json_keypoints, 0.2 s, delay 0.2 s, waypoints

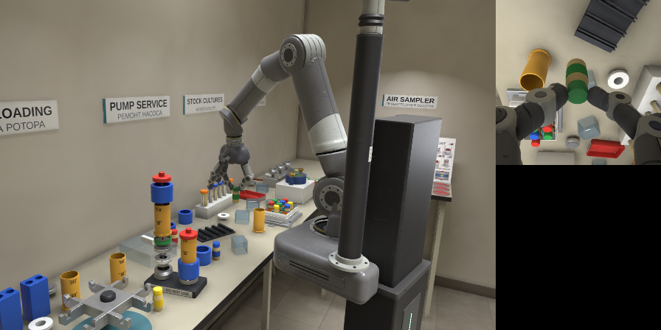R 561 -114 195, 10 -18 -98, 95 30 4, 18, tips 0 -23 176, 30 96 176, 0 19 178, -30 95 177. Base. Camera -425 909 595, 66 -72 -22, -74 -68 3
{"arm": {"points": [548.9, -92.5, 312.6, 542.7, -120.2, 194.4, 579.3, -108.7, 196.1], "thumb": [0.0, -22.7, 175.7], "index": [30.3, 95.9, 175.7], "middle": [0.0, 18.9, 177.9], "ring": [-30.3, 94.7, 176.6]}, "base": [0.0, 0.0, 0.000]}

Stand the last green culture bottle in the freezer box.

{"arm": {"points": [538.9, -201.3, 312.4, 530.2, -226.1, 194.7, 554.0, -227.8, 195.8], "thumb": [0.0, -14.0, 172.5], "index": [30.3, 96.3, 175.5], "middle": [0.0, 6.0, 172.9], "ring": [-30.3, 94.6, 176.7]}}
